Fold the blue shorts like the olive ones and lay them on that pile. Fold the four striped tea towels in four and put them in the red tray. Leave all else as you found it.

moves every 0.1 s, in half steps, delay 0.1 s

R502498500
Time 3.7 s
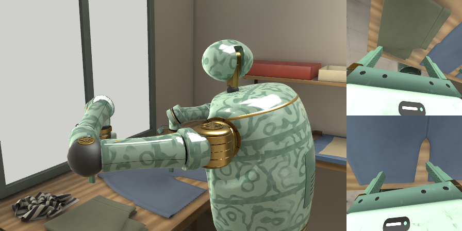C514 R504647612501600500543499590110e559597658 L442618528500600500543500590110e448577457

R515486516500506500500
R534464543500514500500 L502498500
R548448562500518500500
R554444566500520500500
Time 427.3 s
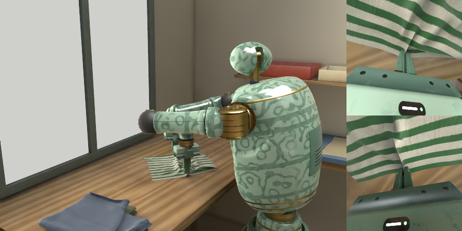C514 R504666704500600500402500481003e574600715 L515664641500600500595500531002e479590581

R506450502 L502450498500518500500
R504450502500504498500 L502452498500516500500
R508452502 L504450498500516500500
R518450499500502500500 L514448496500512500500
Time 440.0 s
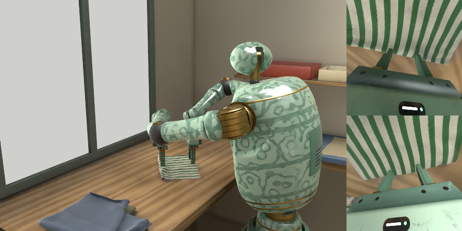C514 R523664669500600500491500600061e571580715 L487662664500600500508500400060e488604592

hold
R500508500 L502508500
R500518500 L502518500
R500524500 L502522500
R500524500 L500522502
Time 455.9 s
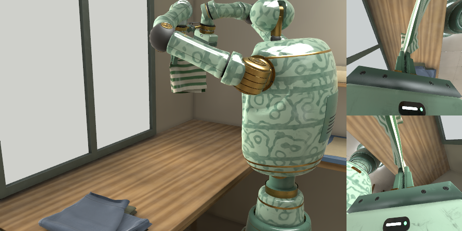C514 R532540658486597521448475582004e595490693 L502539639486596522551526418004e492510560

hold
L498498500500498500500
L496500502
hold
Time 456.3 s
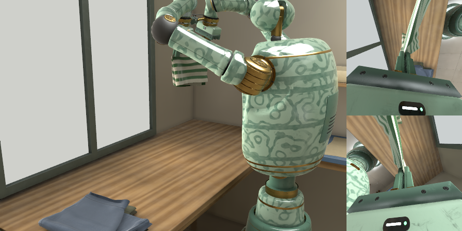C514 R533534656483596524445471578004e597486690 L504533636483596524554529421003e494506557

B500499496
B502496486
B503493472
B505489459
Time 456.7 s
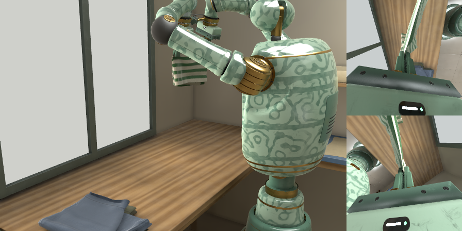C514 R534534657484596524446471579004e599486691 L505533637484595525553530421003e493505559

B506485447
B507482437
B507481430
B508480425
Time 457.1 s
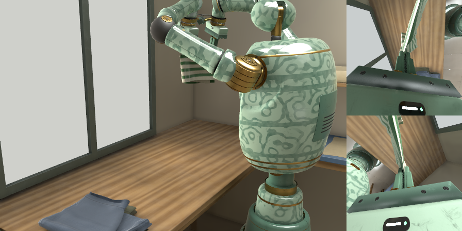C514 R547534674487596526458471586004e616486697 L515533658488596527541529414004e492506582

B508479424
B508479425
B507480429
B507482435
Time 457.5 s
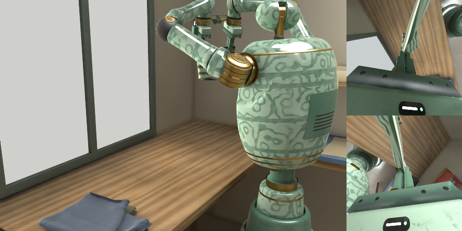C514 R571534694493596528478471593004e643486701 L536533686494596529521529407004e497505617

B506485443
B505488455
B504491468
R500500498 B502495482
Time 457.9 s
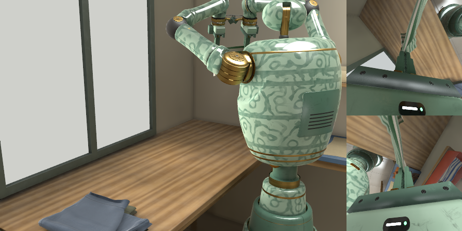C514 R592534706498596529494471596004e664486701 L556533704499596529505529405004e505505642

B501498491
B503498488
B506496477
B510494462
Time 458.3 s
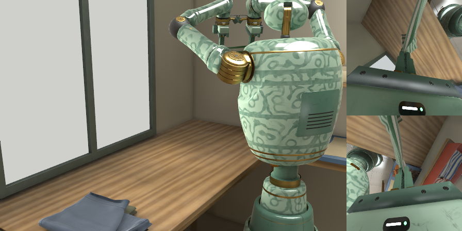C514 R597534707499596529498471596004e669486700 L561532707500596530501530405004e508505648

B513491448
B516489438
B517488431
B518487426
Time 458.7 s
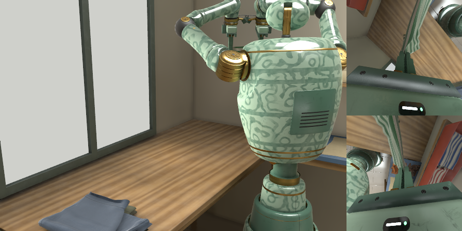C514 R613534716504596529512471595004e683486698 L577533721504596529488529405004e516505669

B518486424
B518486424
B518487428
B516489435
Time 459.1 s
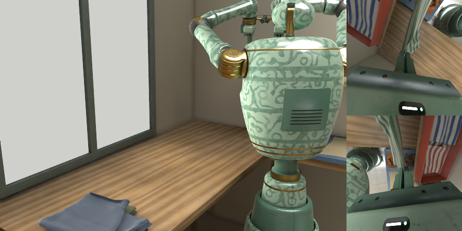C514 R639534723510596527532471590004e704486690 L605533736511596527467529410004e535505699

B514491444
B511492455
B508494467
B504497481
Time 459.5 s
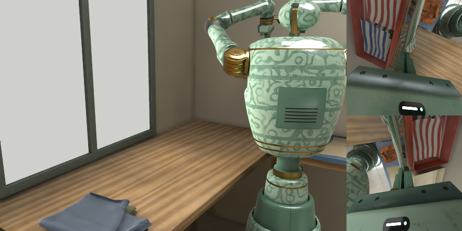C514 R660534725514596525547471583004e718486682 L629533743515596525452529417004e553505719

hold
hold
hold
hold
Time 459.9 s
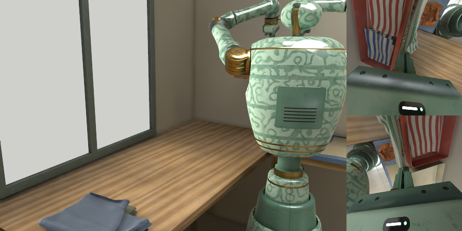C514 R664534725515596525550471582004e721486680 L634533744516596525450529419004e557505722

hold
R500500498500500500500 L500498498500500500500
R498498498 L498498498
hold
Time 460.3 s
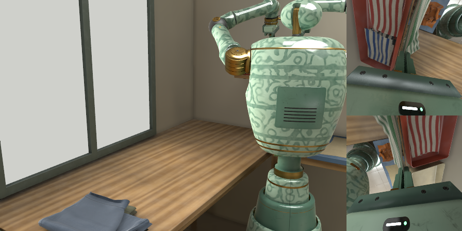C514 R664534725515596525550471582004e721486680 L634533744516596525450529419004e557505722

hold
hold
hold
hold
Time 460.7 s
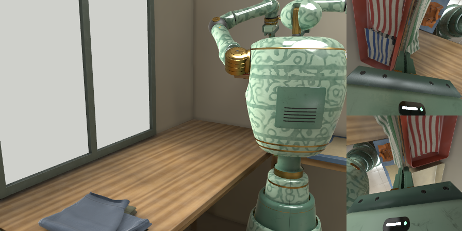C514 R664534725515596525549471582004e721486680 L634533744516596525450529419004e557505722

hold
hold
hold
hold
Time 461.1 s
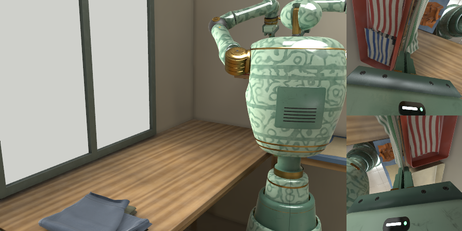C514 R664534725515596525550471582004e721486680 L634533744516596525450529419004e557505722

hold
hold
hold
hold
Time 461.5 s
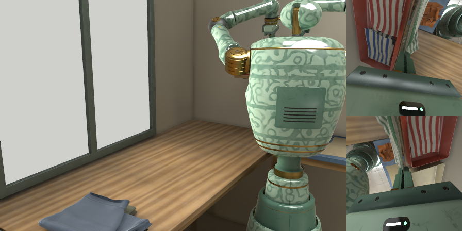C514 R664534725515596525550471582004e721486680 L634533744516596525450529419004e557505722

hold
hold
hold
hold
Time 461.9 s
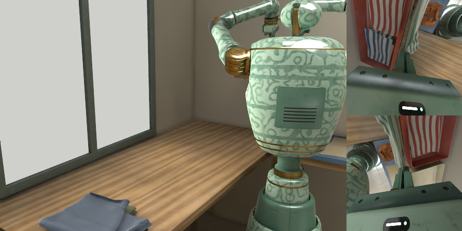C514 R664534725515596525550471582004e721486680 L634533744516596525450529419004e557505722

hold
hold
hold
R517504515 L515504518502500500500
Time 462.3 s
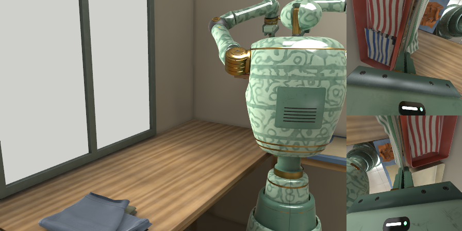C514 R664534725515596525550471582004e721486680 L634533744516596525450529419004e557505722

R531508535502502498500 L529508535
R540512545 L538510547502502500500
R540510545504502498500 L540510547504502498500
R538508543 L538510545
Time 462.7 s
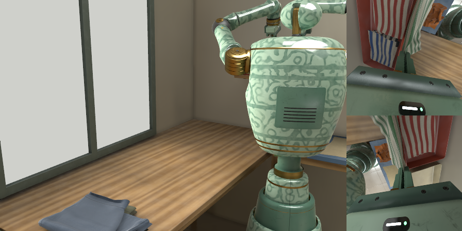C514 R669535731516595525550470581004e723489681 L639534750516595525449530419004e563507724

R535508541504500498500 L536510543504500498500
R538510543504500498500 L536510545
R538510545504502498500 L538510545504502500500
R538510545 L538508545506502498500
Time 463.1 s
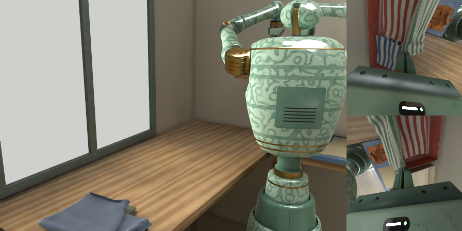C514 R677538740517595527550468580004e726494684 L646536759517595526450532420004e572511726

R537510541504502498500 L536510545
R531518537506500498500 L529518539506500498500
R525526535506500496500 L525528535506500498500
R521532533506500496500 L521532535508500496500
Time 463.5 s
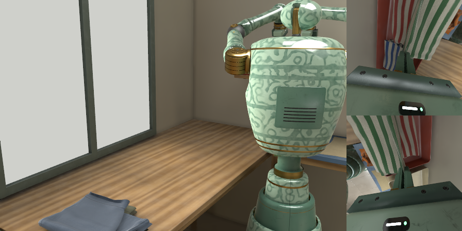C514 R684541749518594529551465579004e729499686 L654539768519594529449534421004e582515726

R519532533506500496500 L519534535508500496500
R521532533506500496500 L519532533508500496500
R523532531506500496500 L521532531506500496500
R519536527506500498500 L519538527506500498500
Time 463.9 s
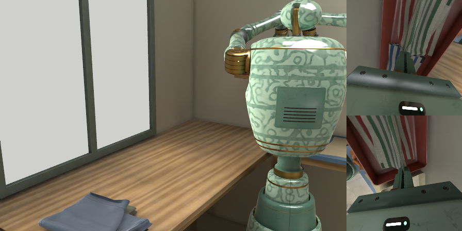C514 R689548756521592533549461578004e730505690 L658546776521592533450539423004e586521728

R515542523506500498500 L515544525506500498500
R513546524 L513546524
R513546522504500498500 L513544522504500498500
R511542516 L511542516
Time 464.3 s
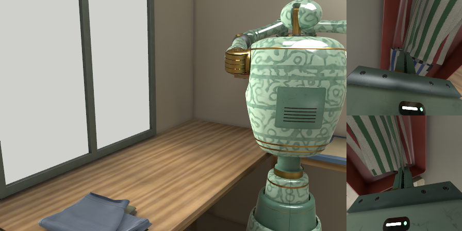C514 R693557762523591535549458577004e732511692 L662555781523591535451542424003e589527728

R508538510 L508540510
R506536506 L504536506
R504534506 L504534506
R502520504 L502520504
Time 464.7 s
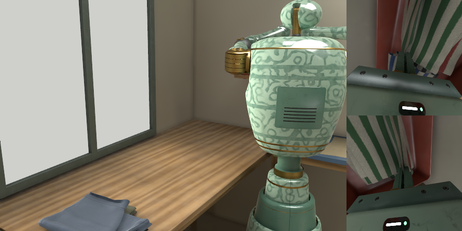C514 R695565765523590536549457576004e733517694 L664564784523590537451543424003e590532729

hold
R500500498
hold
R500500500500500500510 L500502502500500500510
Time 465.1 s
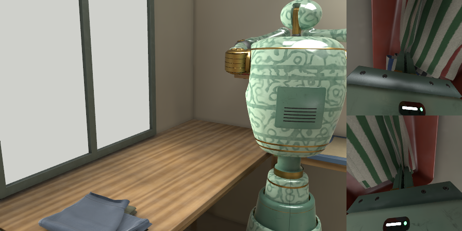C514 R695568765523590537549457576004e733518694 L665566785523590537451544424003e591533729

R502498500500500498507 L500500502500500500508
R502496502500500498516 L502496502500500500509
R502494502 L502494502502500498500
R502494504502500500508 L504494504502500498504
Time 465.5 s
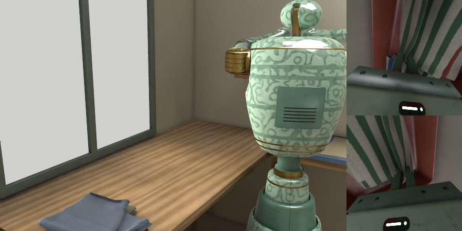C514 R695568766524590537548456576015e733518694 L665566785523590537451543424020e591533729

R506496510504500498500 L506494508504500498500
R508496514504500498500 L510494514
R511496516504500498500 L511496518504500498500
R511492516506500498507 L511492516506500498507
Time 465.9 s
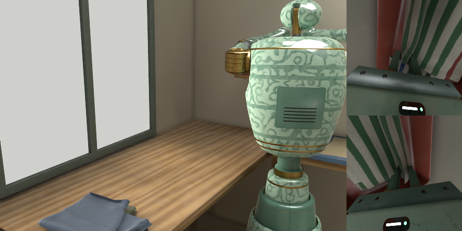C514 R696567768525589538548455575023e733519694 L666565787524589538452545425024e593533728

R504480508504500498500 L504480508504500498500
R500464500502500498506 L500464500502500498506
R498456496 L498456496
R494454492500500500507 L494454492500500500506
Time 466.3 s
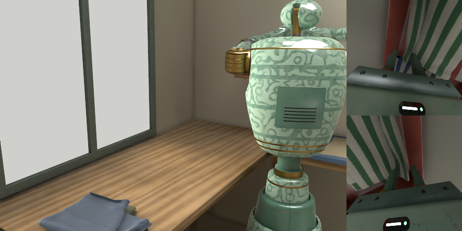C514 R698563770526588540547452574036e732517694 L667561789526588540453548426037e595531727

R473446475496500504500 L475446475496500502500
R452438458492500506506 L452438458490500506506
R438432448488500506500 L436432448488500506500
R436432446488500506506 L436430446488500506506
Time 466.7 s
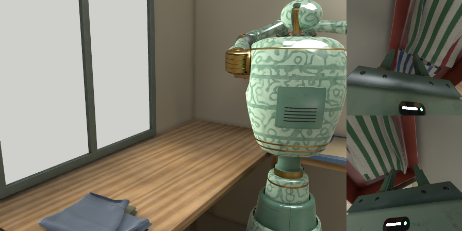C514 R693552765524589538548455575049e730510693 L663550785524589538452545425049e591526728

R438432446488500506500 L438432448488500508500e450450494
R444438450488502506500 L442436452488500508500e456448490
R465460467 L463460467
L486486486
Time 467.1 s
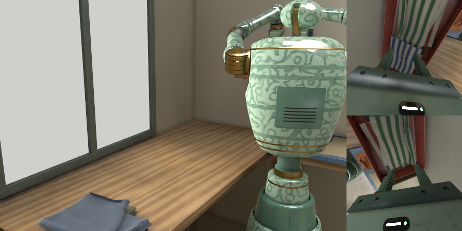C514 R680538755519593531550464578055e722499690 L650536774520593531450537422055e580516727

hold
hold
R500498498
hold
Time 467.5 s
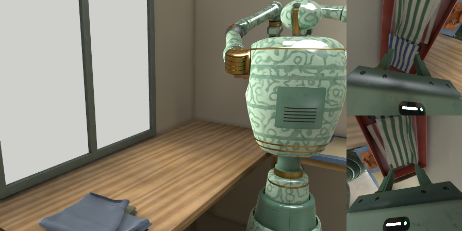C514 R679537754519594530551465579055e721497690 L648535773519594530449535421055e579515727

L496496496
hold
hold
hold
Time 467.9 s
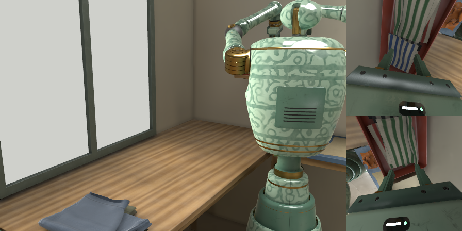C514 R678536753519594530551465579055e721497690 L648534773519594530449535421055e578514727

hold
R516518513500500500496 L516518511500500500496
R535536529500500500491 L535536527500500500491
R545546536 L547548536
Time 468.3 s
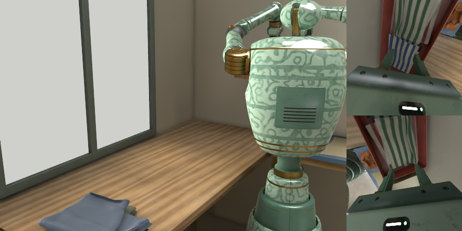C514 R680539755519594530551465579046e722498690 L649537774519594530449535421045e580515727

R545544536502500500495 L545546534502500500495
R541544533 L543544531
R539544531502498498495 L541542531502500500496
R541544533 L545544534
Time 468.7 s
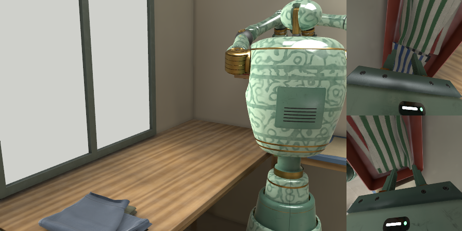C514 R690549763519593530551464578036e727507693 L659547781519594530449535421036e592521726

R539540533 L543542533
R525526519 L527526519502500498500
R508508506 L508508506
hold
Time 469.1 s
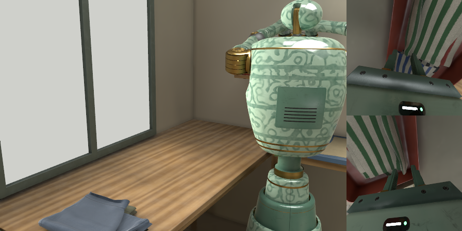C514 R697556768519593530550464579036e730513695 L666554787519594530449535421037e606524721

hold
hold
hold
L502500500
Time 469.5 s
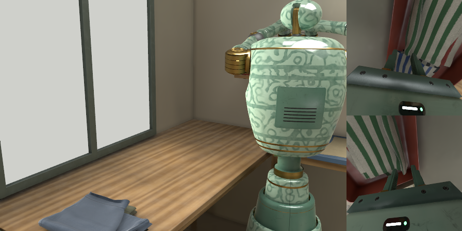C514 R696556768520593530550464579036e730514695 L666554787520593530450536422037e606524721

L502500500
hold
L502498500
R500500498
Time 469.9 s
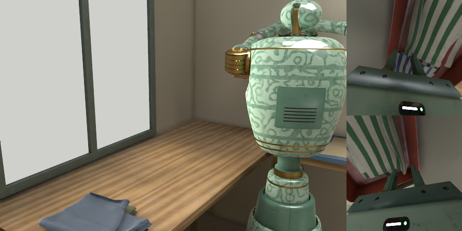C514 R696556768520593530550464579036e730514695 L666554787520593530449536422037e607524721

hold
R500502500 L500502498
R502510504 L500510498502500500500
R504518508 L500520500
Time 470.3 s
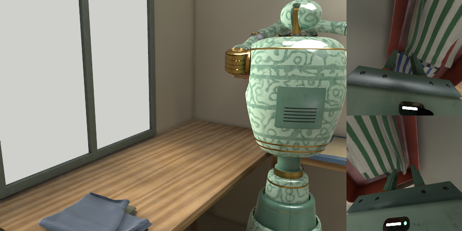C514 R696556768520593531550464579036e730514695 L667554787520593530450536422037e607524720

R506522510502500500500 L500522500
R504522510 L500522498
R502522504 L500524496
R500522500 L500524498
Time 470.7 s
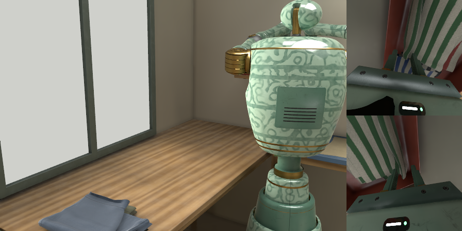C514 R697561770520593531550463578036e730517696 L667559787520593531450537422037e604527723

R500522498 L500522498
R500522498 L500522498
R500524498 L500522498
R500520498 L500520498
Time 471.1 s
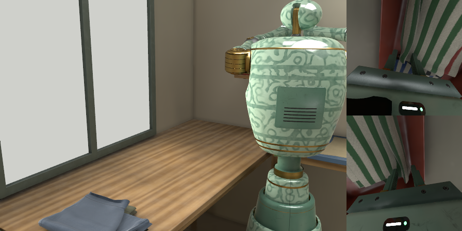C514 R697566770520593531550463578036e731519696 L667564787520593531450537422037e602530724

hold
hold
hold
hold
R500500500
